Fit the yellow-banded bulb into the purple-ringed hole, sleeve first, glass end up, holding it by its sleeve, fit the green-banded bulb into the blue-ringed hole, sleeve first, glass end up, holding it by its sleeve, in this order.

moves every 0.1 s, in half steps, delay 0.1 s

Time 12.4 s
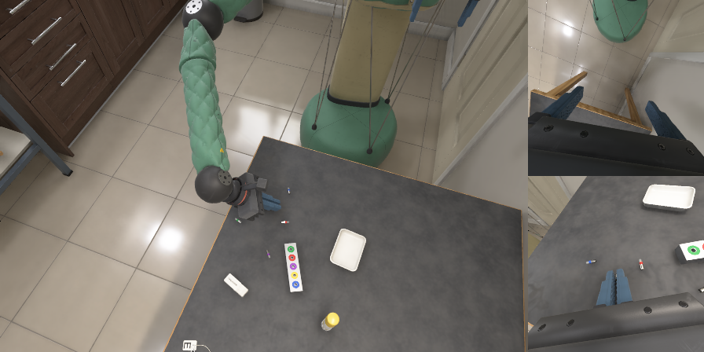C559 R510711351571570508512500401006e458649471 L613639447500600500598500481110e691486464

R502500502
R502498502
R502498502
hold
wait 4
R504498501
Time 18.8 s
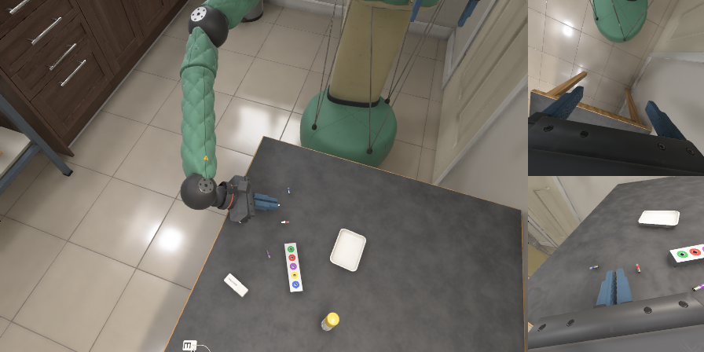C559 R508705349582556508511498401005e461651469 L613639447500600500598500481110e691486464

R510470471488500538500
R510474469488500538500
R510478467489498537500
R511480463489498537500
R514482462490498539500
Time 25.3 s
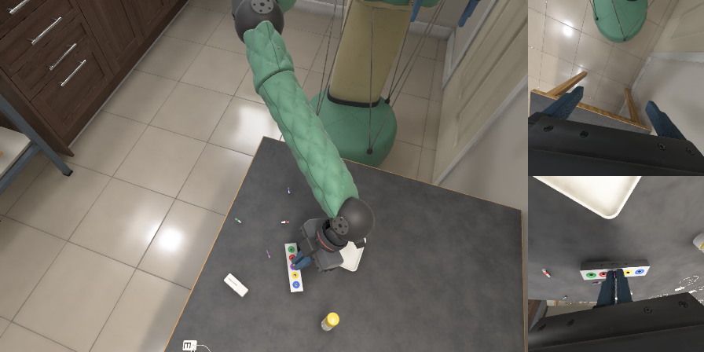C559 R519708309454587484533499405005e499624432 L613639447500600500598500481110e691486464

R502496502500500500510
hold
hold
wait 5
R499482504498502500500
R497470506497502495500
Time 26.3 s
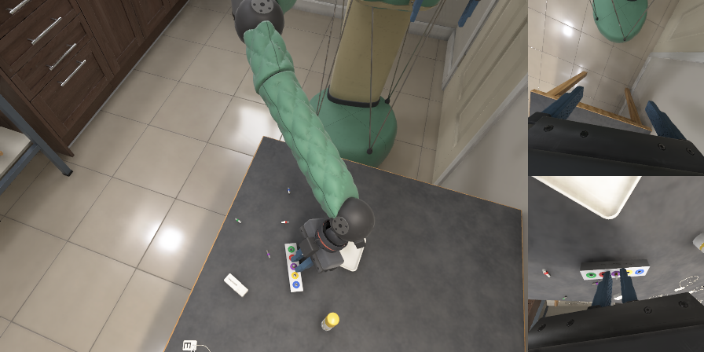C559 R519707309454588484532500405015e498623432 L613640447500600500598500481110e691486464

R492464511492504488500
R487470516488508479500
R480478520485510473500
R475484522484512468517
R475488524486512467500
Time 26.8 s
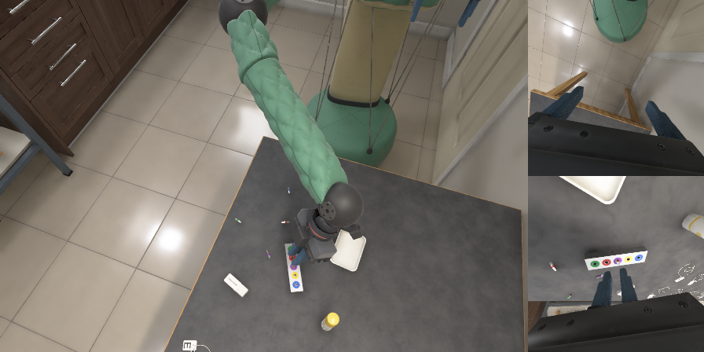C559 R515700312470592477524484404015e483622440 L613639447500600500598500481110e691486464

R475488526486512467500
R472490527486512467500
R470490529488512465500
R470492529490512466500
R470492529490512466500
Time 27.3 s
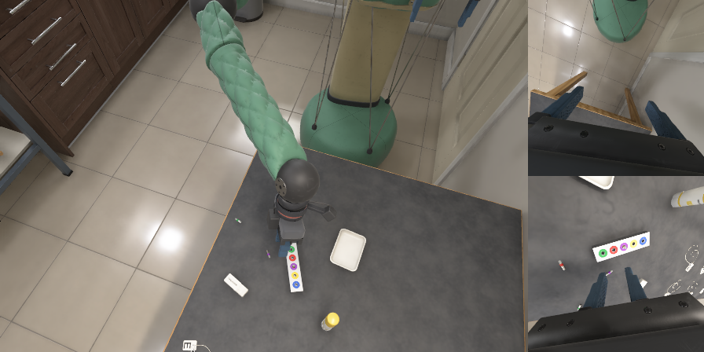C559 R508698318493595469508469405032e466626454 L613639447500600500598500481110e691486464

R470496531491512464500
R470494531493512464500
R468496530495512464500
R468496530495512464500
R467498532495510464500
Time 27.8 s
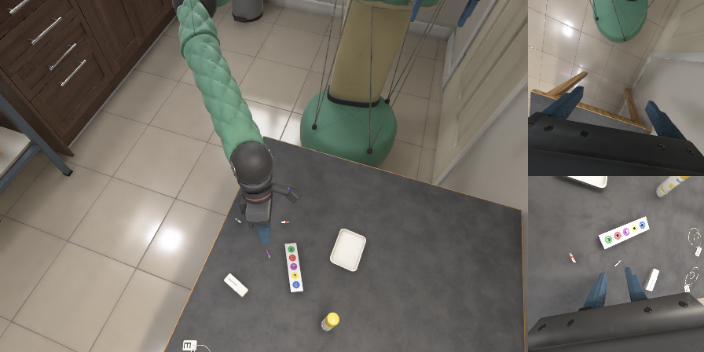C559 R499698326518591462486464408032e454633469 L613639447500600500598500481110e691486464

R467500532497510463500
R468502530499510463500e483532537
R470502529499508463500
R470504529499508463500
R472506527501508464500
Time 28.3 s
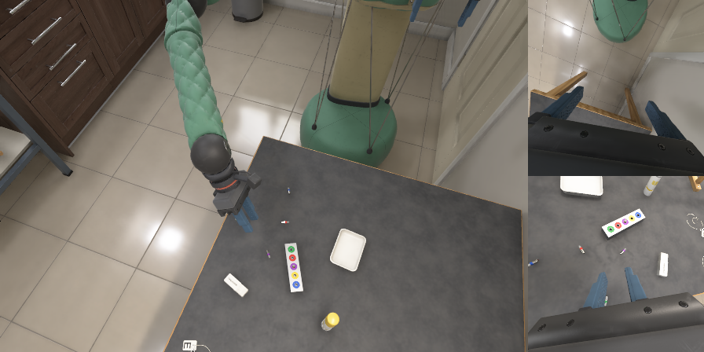C559 R490699334546578457466471411032e446640482 L613639447500600500598500480110e691486464

R472508527503508464500
R472508527503506462500
R477508526503506462500
R477510522505504464500
R482514519507504465500
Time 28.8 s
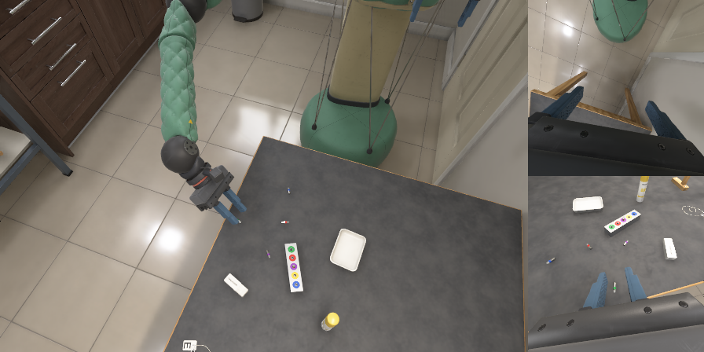C559 R483702340564563456454486412032e445650490 L613639447500600500598500481110e692486464

R486518518507502467500
R494518511505502476500
R501514504503502486500
R504506501
R502500502500500498500
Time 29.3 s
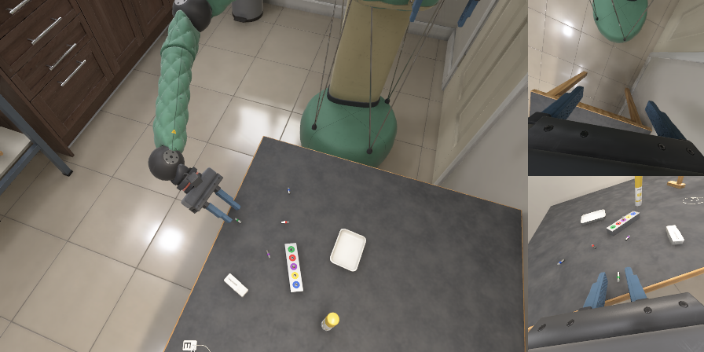C559 R480707342576549457451501413032e448657491 L613639447500600500598500481110e692486464

hold
hold
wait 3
R504496501
hold
hold
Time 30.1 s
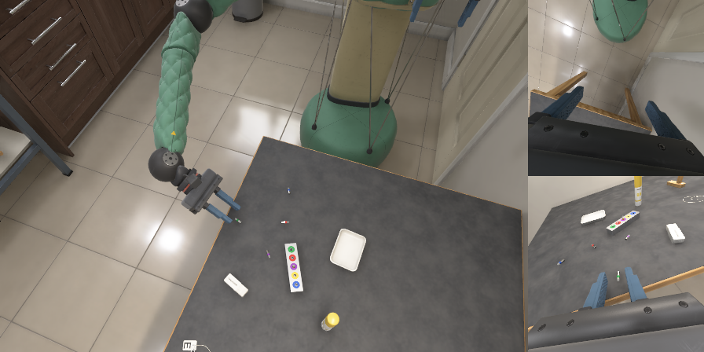C559 R480707342576549458451501413032e448657490 L613639447500600500598500481110e691486464

hold
R504496501500504500497
R506498499498508500500
R509502498498512500497
R509504498500514500497
R509502498500514500497
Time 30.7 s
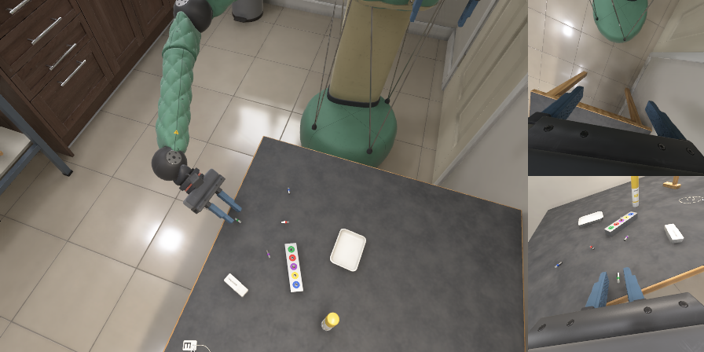C559 R482708341573549452445501417026e447658493 L613639447500600500598500481110e692486464

R509500496498514500497
R509502498498512500497
R506502499500506500497
R504502501500502502497
R502502500
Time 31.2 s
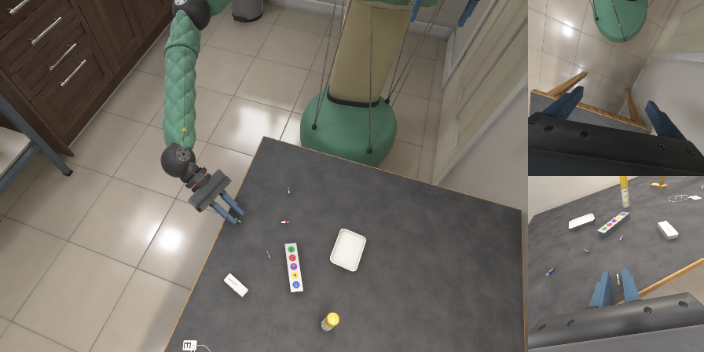C559 R483710341569548446438500421019e447658495 L613639447500600500598500481110e692486464

R502504502
hold
R504500503
hold
R502500500
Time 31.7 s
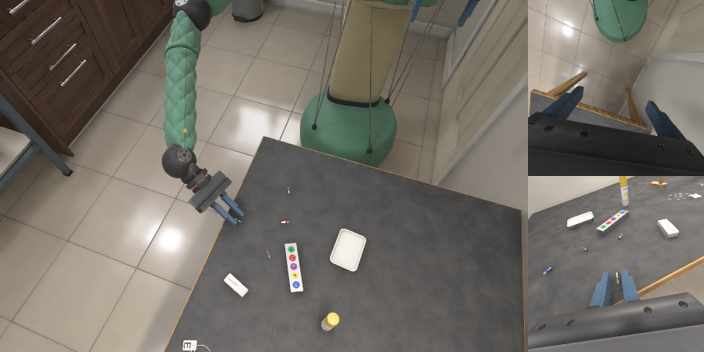C559 R483711341569549446438500421019e447659495 L613639447500600500598500481110e691486464

R502500500
hold
R502496502
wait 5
R502496500500500500497
hold
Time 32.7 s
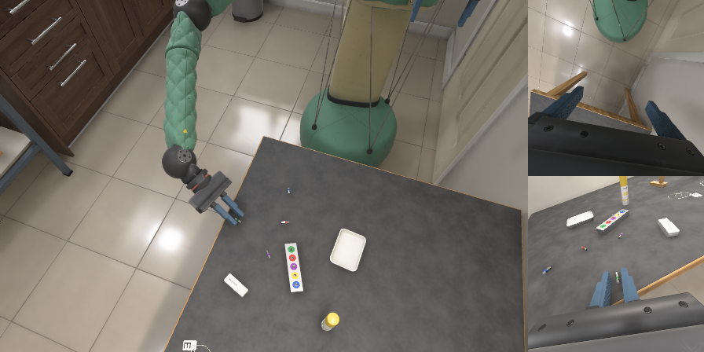C559 R483711341569548446438500421016e447659495 L613639447500600500598500481110e691486464

hold
R504496503500500500497
hold
R502496500500500500497
R502496500
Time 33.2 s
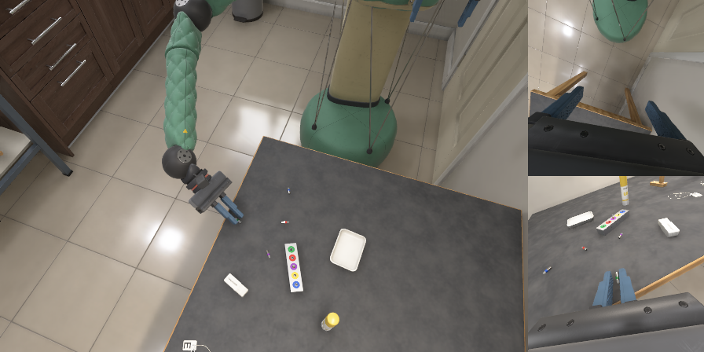C559 R483711341569548446438500421010e447659495 L613639447500600500598500481110e691486464

R502496500500500500497
hold
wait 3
R502490502
R504484503
R504474501499500504500
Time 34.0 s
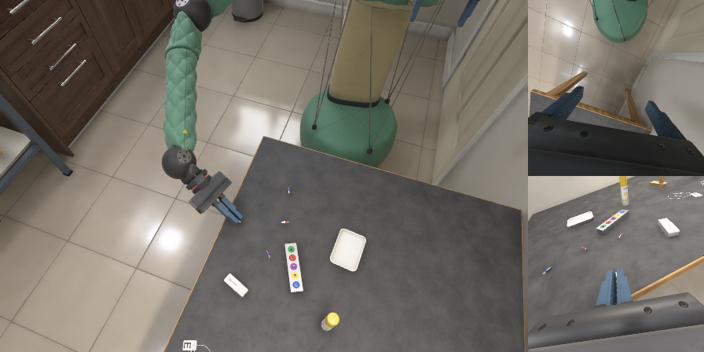C559 R483711341569548446438500421006e447659495 L613639447500600500598500481110e691486464

R507468497498500510500
R510464490496498520500
R515464485496496530500
R522468480497496536500
R523472476497496538500
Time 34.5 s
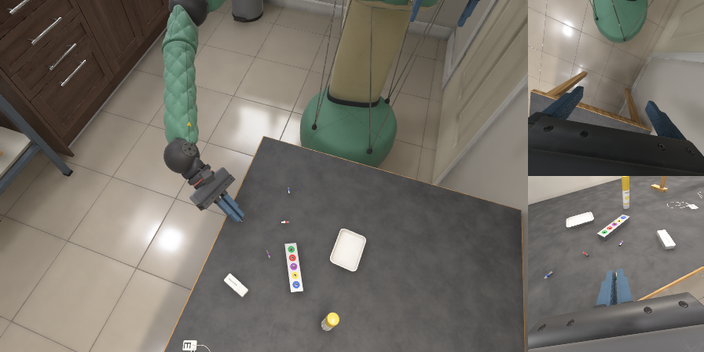C559 R485704338561558446440488421006e444650492 L613639447500600500598500481110e692486464

R528476473497494538500
R528478473499492538500
R528480471499492538500
R528480469501490539500
R533482468503490539500
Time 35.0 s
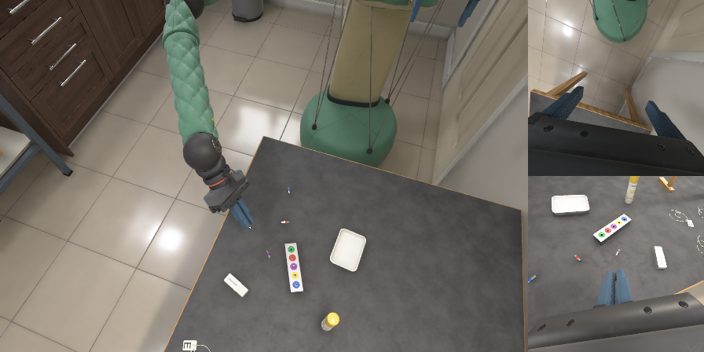C559 R492699329540576448455467417006e447639482 L613639447500600500598500481110e691486464

R533484468503490539500
R533486468503490537500
R533488466505488538500
R535490466507488536500
R535492466507488536500
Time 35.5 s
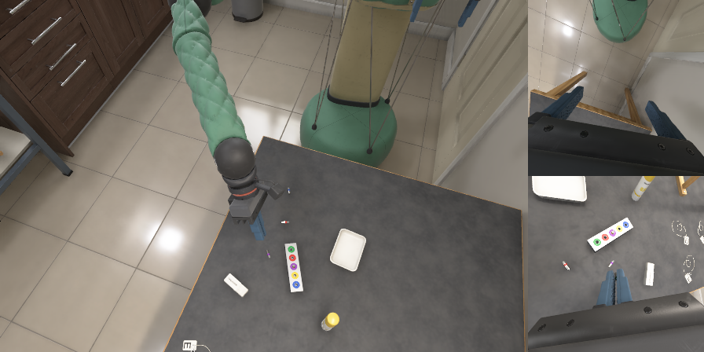C559 R500696321520586453475459413006e456631466 L613639447500600500598500481110e691486464

R533494466509488536500
R533496466509486536500
R535496466511486537500
R533500468512486535500
R533500468513486535500
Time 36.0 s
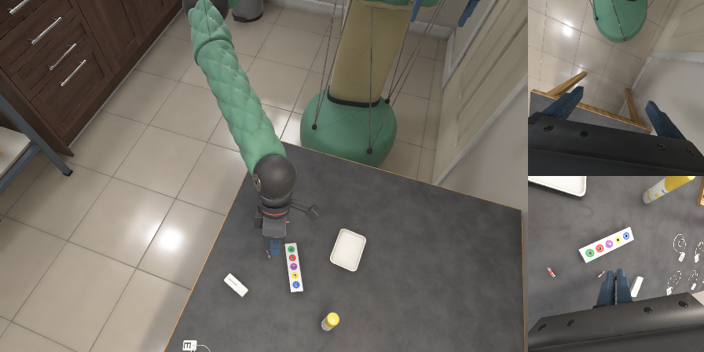C559 R508696311496592462499462407006e471624450 L613640447500600500598500481110e691486464

R530502469514486533500
R530502471516486534500
R528506473518486532500
R530506473518486532500
R527508475518486532500
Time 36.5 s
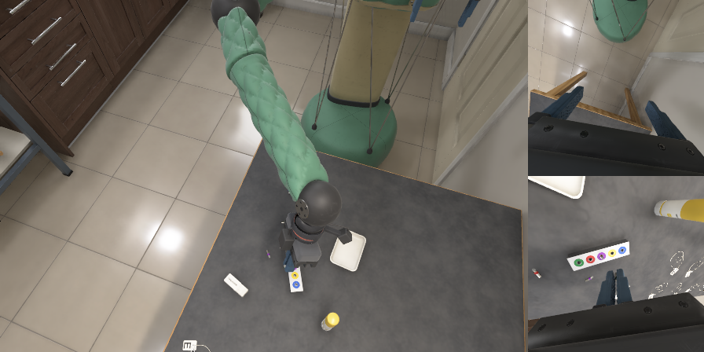C559 R515698303473593474520479404006e492621434 L613639447500600500598500481110e691486464

R522512480519488530500
R522516484519488528500
R514518491515492519500
R509518496508496512500
R502514500503498505500
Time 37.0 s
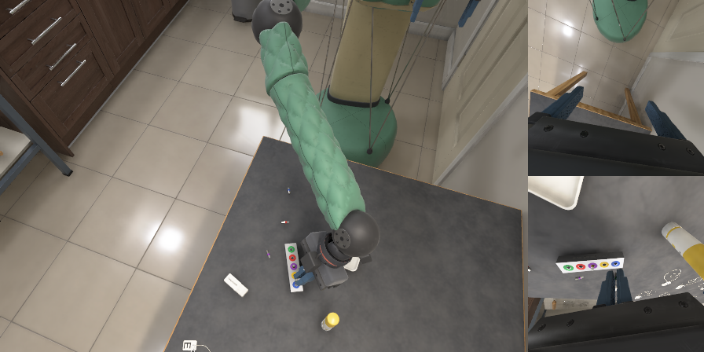C559 R520703298455588484532499405006e512623426 L613640447500600500598500480110e691486464

R502508502
hold
hold
hold
R501500504
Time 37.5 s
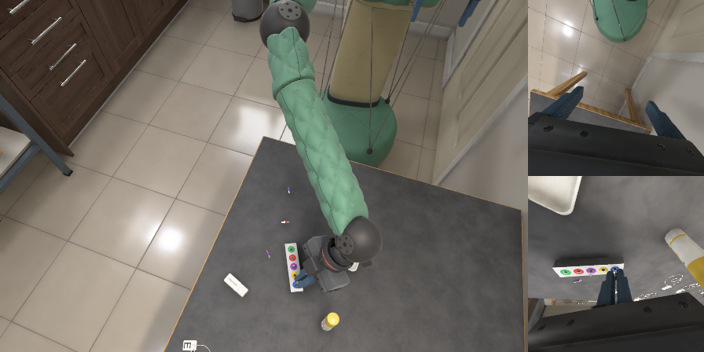C559 R520705297454588484533500405006e513624426 L613639447500600500598500481110e691486464

R501504506
R501502506500502502500
hold
hold
hold
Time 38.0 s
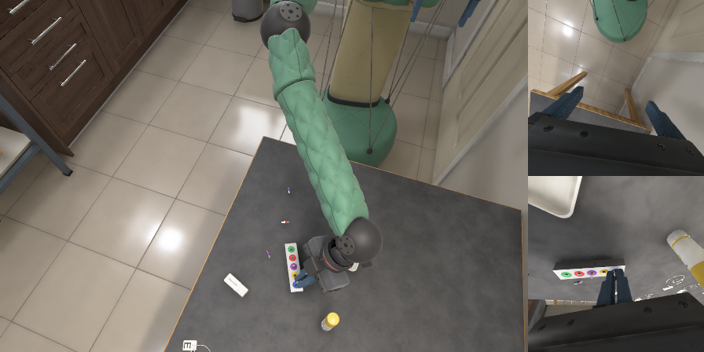C559 R520706298453587485532500405006e514624426 L613640447500600500598500480110e691486464

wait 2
R502498502498498498500
R502500502
R499500504
R500500502
R500500502
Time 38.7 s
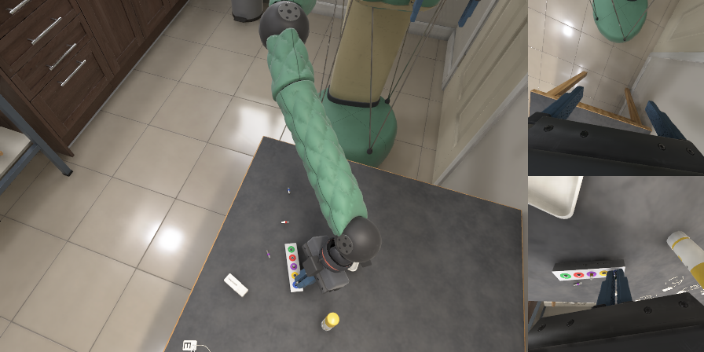C559 R520707298454587484532499405006e513624426 L613639447500600500598500481110e691486464

R501500504
R501500504
hold
hold
R501496504
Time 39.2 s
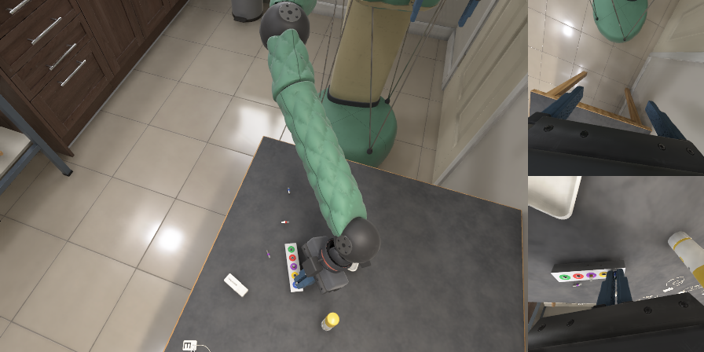C559 R520708298454587484532499405006e514625426 L613639447500600500598500481110e691486464

hold
hold
R502496502500500500510
hold
hold
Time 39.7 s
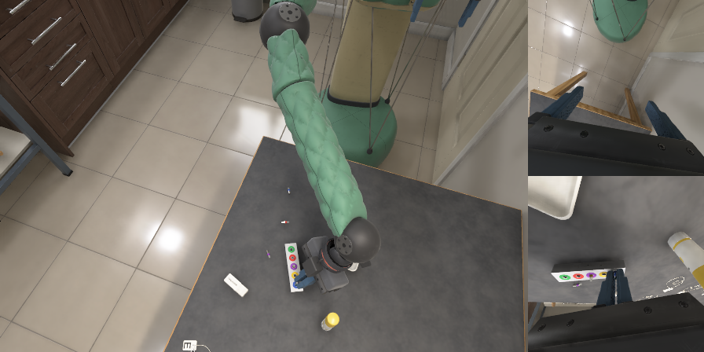C559 R520708298454587484532499405016e514625426 L613640447500600500598500481110e691486464

hold
hold
hold
hold
hold
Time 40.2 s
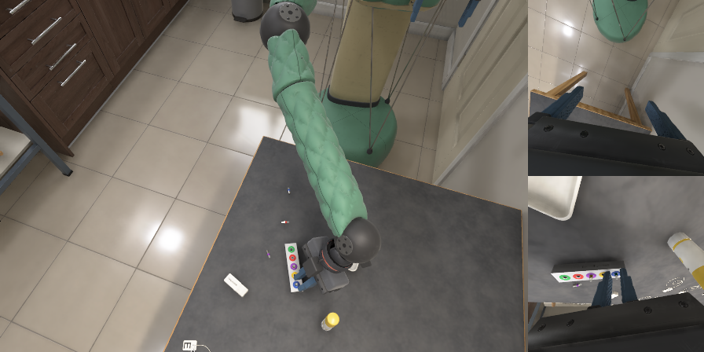C559 R520708298454587484532499405016e514625426 L613639447500600500598500481110e691486464

hold
hold
hold
hold
hold
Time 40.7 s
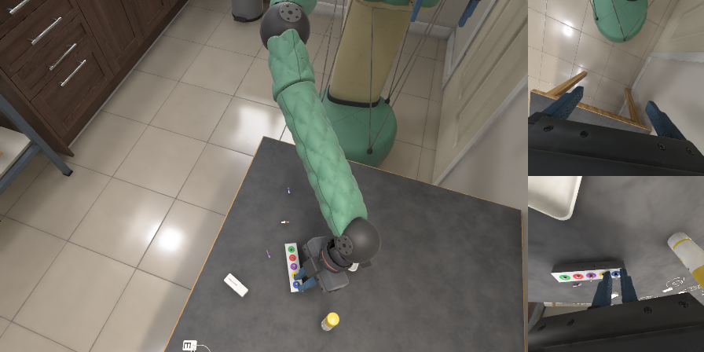C559 R520708298454587484532499405016e514625426 L613640447500600500598500481110e691486464

hold
hold
R501480504
R500464508
R502442523
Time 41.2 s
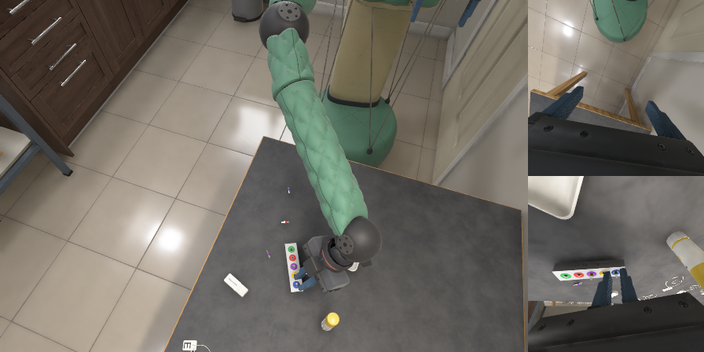C559 R520704298454587484532499405016e512623426 L613640447500600500598500481110e691486464

R503432539500500500525
R507424556
R509426569
R510430573
R509438571
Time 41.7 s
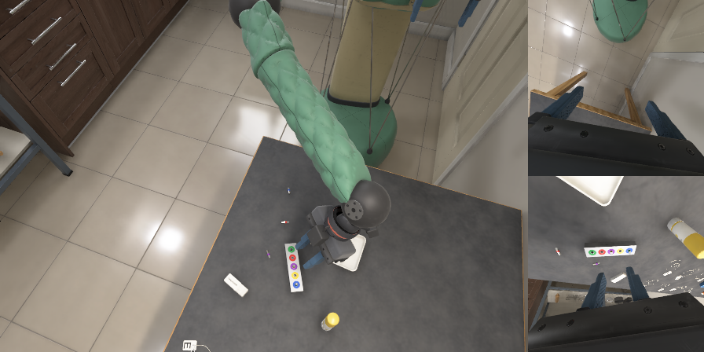C559 R522687312454587483533499406041e493610433 L613639447500600500598500481110e691486464

R508452554
R507468536
R507482518
R503492507
hold
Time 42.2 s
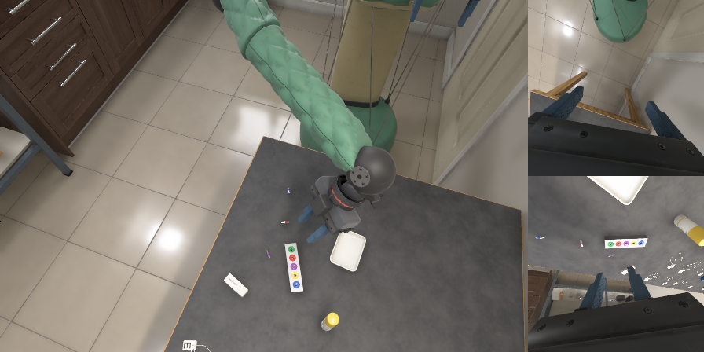C559 R523680320454587483532499405041e486606437 L613640447500600500598500480110e691486464

hold
hold
R502496502
R502496502
hold
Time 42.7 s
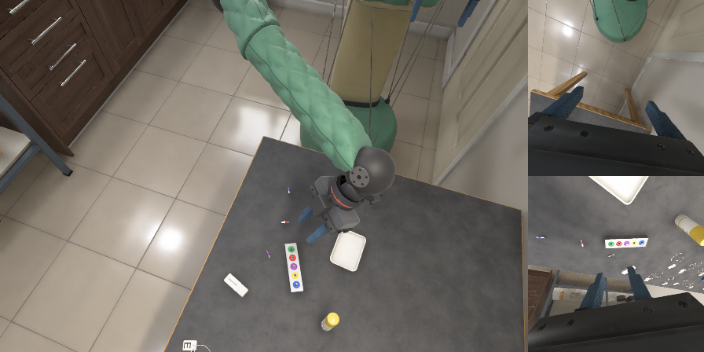C559 R523680320454587484532499405041e486606437 L613639447500600500598500481110e691486464

hold
hold
hold
hold
hold
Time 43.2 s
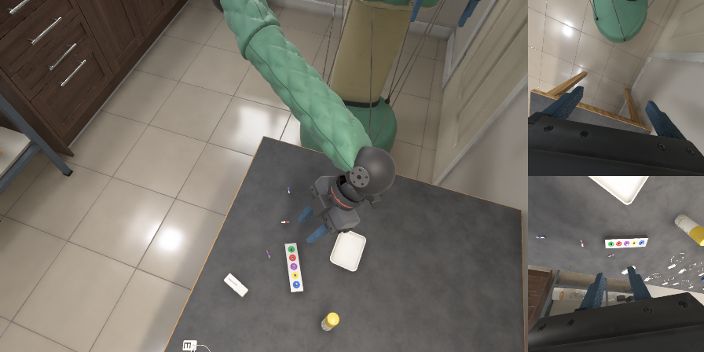C559 R523680320454587484532499405041e486606437 L613640447500600500598500481110e691486464

done
